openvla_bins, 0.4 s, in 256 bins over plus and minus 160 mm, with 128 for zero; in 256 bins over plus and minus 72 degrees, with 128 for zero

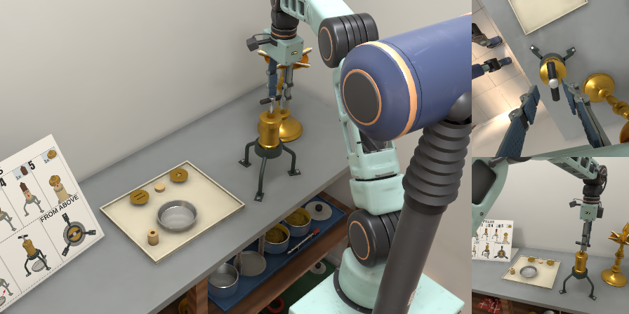R 112 -161 1546, -3 78 63, -54 -54 64, 45. Base. Camera 1145, 2 -77 -64

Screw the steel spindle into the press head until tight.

119 127 127 128 128 128 84 128 128 128
